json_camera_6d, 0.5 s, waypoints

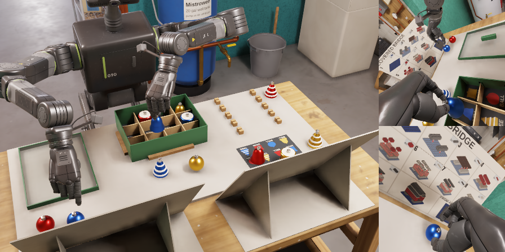R -296 182 1163, 4 81 59, 26 56 -78, 23, tips 15 20 124, 15 73 125, 6 43 74, -10 40 66, -21 39 60. L -102 -38 1356, -1 80 60, 38 -55 74, 0, tips 15 -36 125, 16 -58 126, 7 -45 62, -10 -42 56, -22 -41 51. Base. Camera 1852, -1 -78 -63
{"right": {"position": [-0.296, 0.182, 1.163], "rotation": [0.965, -0.184, 0.189, 0.261, 0.562, -0.785], "gripper": 0.023, "thumb": [0.015, 0.020, 0.124], "index": [0.015, 0.073, 0.125], "middle": [0.006, 0.043, 0.074], "ring": [-0.010, 0.040, 0.066], "little": [-0.021, 0.039, 0.060]}, "left": {"position": [-0.102, -0.038, 1.356], "rotation": [-0.925, -0.231, 0.301, 0.379, -0.549, 0.744], "gripper": 0.000, "thumb": [0.015, -0.036, 0.125], "index": [0.016, -0.058, 0.126], "middle": [0.007, -0.045, 0.062], "ring": [-0.010, -0.042, 0.056], "little": [-0.022, -0.041, 0.051]}, "base": [0.000, 0.000, 0.000]}

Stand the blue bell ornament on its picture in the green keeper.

{"right": {"position": [-0.312, 0.214, 1.156], "rotation": [0.978, -0.140, 0.157, 0.210, 0.577, -0.790], "gripper": 0.023, "thumb": [0.015, 0.021, 0.124], "index": [0.015, 0.073, 0.125], "middle": [0.006, 0.043, 0.074], "ring": [-0.010, 0.040, 0.065], "little": [-0.021, 0.039, 0.059]}, "left": {"position": [-0.107, -0.034, 1.362], "rotation": [-0.922, -0.236, 0.307, 0.387, -0.549, 0.741], "gripper": 0.000, "thumb": [0.016, -0.045, 0.121], "index": [0.017, -0.048, 0.123], "middle": [0.007, -0.045, 0.062], "ring": [-0.010, -0.042, 0.056], "little": [-0.021, -0.041, 0.051]}, "base": [0.000, 0.000, 0.000]}
